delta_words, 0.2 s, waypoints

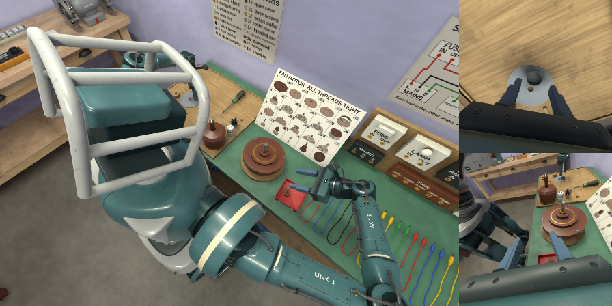R 217 716 322, -74 50 45, 52 0 86, 55. L -221 859 924, 0 100 0, 20 -1 -98, 55. Base. Camera 928, -3 85 52, 100 3 0

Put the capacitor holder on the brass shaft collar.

R right 0 L down 2 away 2 tipaway 0
